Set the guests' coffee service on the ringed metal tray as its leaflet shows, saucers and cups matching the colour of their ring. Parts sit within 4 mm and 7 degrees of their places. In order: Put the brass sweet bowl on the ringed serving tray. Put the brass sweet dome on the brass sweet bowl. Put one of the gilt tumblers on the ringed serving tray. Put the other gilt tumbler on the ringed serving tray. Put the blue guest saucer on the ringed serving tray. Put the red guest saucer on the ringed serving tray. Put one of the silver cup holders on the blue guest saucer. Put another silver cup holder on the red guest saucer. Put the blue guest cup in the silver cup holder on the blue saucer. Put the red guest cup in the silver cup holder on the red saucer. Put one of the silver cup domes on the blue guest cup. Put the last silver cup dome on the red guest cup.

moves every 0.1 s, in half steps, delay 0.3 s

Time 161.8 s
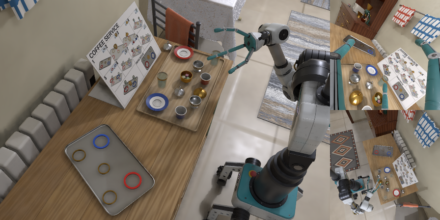C553 R563696468410507458457489590175t500404700i583548700m417548700e675765486

R501498497
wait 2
R501500497e505496485
Re508494476
Re510490466
Re511486461
Re514482458
Re516478453
Re516474449
Re519468445
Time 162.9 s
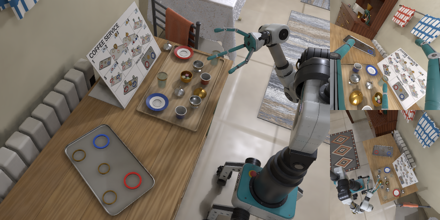C553 R563696468410507458457489590175t500404700i583548700m417548700e677763480

Re521464443
Re521460443
Re521458443
Re519456445
Re518454448
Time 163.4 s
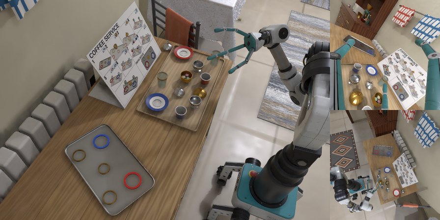C553 R563696468410507458457489590175t500404700i583548700m417548700e680759472

Re519452450
Re518450452
Re519448454
Re517448455
Re516446457
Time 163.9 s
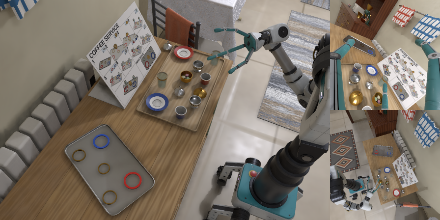C553 R563696468410507458457489590175t500404700i583548700m417548700e684748459

Re514446460
Re513446463
Re512446465
Re510446466
R500496496e509444469
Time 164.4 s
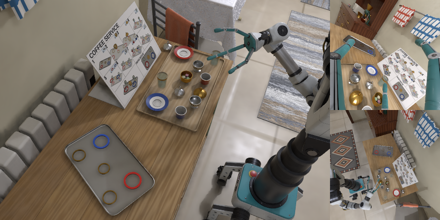C553 R563696468410507458457489590175t500404700i583548700m417548700e687738451

Re508448471
Re506456478
Re504464483
hold
Re502480495
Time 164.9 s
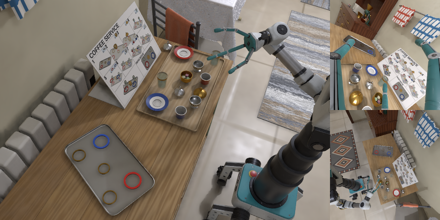C553 R563696468410507458457489590175t500404700i583548700m417548700e689730445

R499496498
hold
hold
hold
R501496497
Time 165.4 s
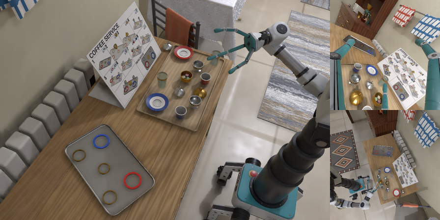C553 R563696468410507458457489590175t500404700i583548700m417548700e689725443

R501494497
R500490496496500501500
R498484494490500502500e501496504
R495476493481500501500e503496507
R493468492475500501500e505494513
R490460491466498500500e505496517
R489450489458498502500e504496520
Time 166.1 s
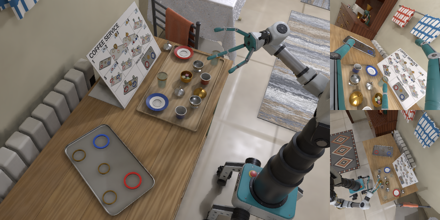C553 R563694468410505458457491590175t500404700i583548700m417548700e689724443

R487442490449496501500e504496522
R487436490440494500500e505496524
R487430490430492497500e505496528
R486428492421490495500e505496530
R487426494414486493500e506494532
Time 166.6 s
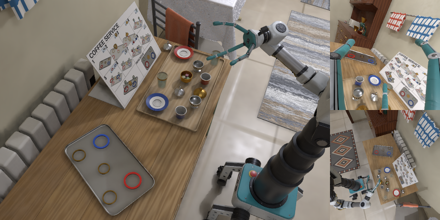C553 R561685467410494456456514589175t500404700i583548700m417548700e690723447

R486428497404482490500e507494534
R486430501396478487500e507492534
R483436507389474481500e508490536
R479444512382470477500e508490538
R476456516376466473500e509488539
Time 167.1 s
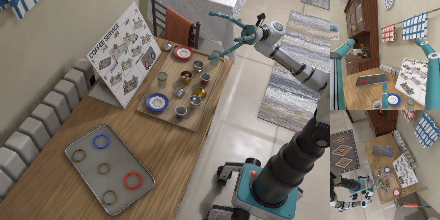C553 R558670466413475457452560563175t500404700i583548700m417548700e692722453

R469472521370462469500e510488541
R464488523363458463500e510486541
R458506525359456458500e510484541
R454526525353456454500e512484542
R450548526347456450500e512482542
